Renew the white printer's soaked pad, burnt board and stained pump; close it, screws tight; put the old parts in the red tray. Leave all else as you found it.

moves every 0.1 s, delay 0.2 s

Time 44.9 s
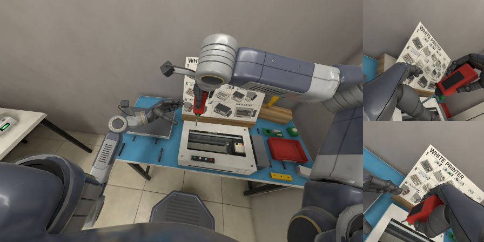C554 R516582332499600500515501599036t515520624i521572625m503572625r487570621l472567609e590540296 L496598333598507479479499402096t515512623i521394624m504394625r488393622l472396602e419628250

B458514499
R502501505499500500500 B470509500
B485504500
hold
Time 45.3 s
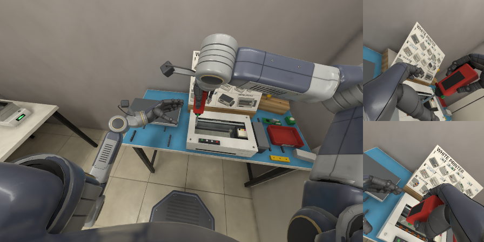C553 R516581334500600501515499599036t515520624i521572625m503572625r487570621l472567609e592540300 L497598335598506480480500402096t515512623i521394624m504394625r488393622l472396602e421628255

hold
hold
hold
hold
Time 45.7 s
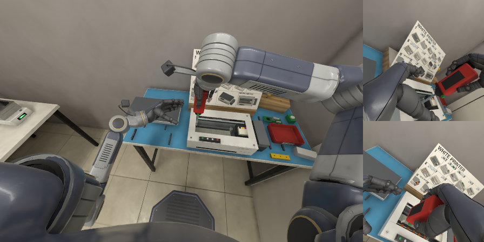C553 R516582334499600499515501599036t515520624i521572625m503572625r487570621l472567609e589540296 L496598334598506480480499402096t515512623i521394624m504394625r488393622l472396602e418628250

hold
Rt499528492
hold
hold
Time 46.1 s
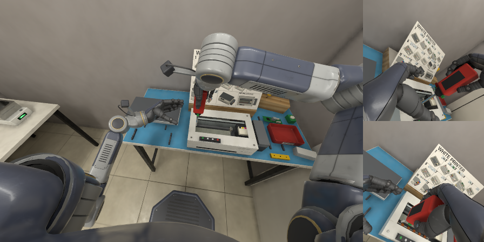C553 R516582333500600500515500599036t515520624i521572625m503572625r487570621l472567609e590540297 L496598334598506480480500402096t515512623i521394624m504394625r488393622l472396602e419628251

hold
hold
hold
hold
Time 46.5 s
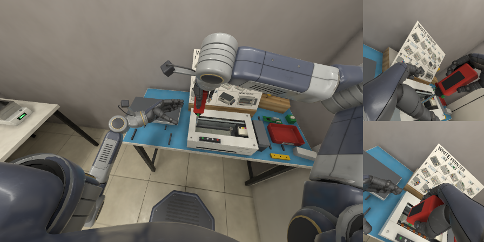C553 R516582333500600500515500599036t514520624i521572625m503572626r487570621l472567609e590540296 L496598334598506480480499402096t515512623i521394624m504394625r488393622l472396602e419628251

L523501494
L544502490
L546501488
L535501489e509503504
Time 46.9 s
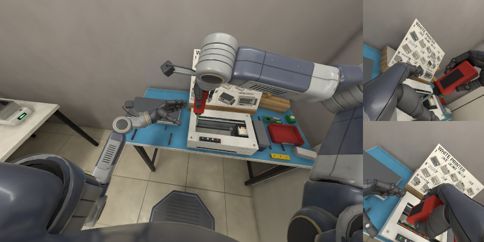C553 R516582333500600500515500599036t514520624i521572625m503572626r487570621l472567609e590540296 L503598333598506479479499402096t515512623i521394624m504394625r488393622l472396602e420629251

L518501490
Rt502528492r501496499 L504500491
L498499492
L499499491
